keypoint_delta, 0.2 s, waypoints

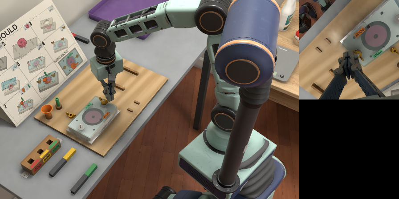R -133 1033 928, 0 100 0, -85 0 -52, 0. Base. Camera 1124, 1 75 66, 100 -1 0

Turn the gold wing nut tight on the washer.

R474501469500499503502499500 B500500500
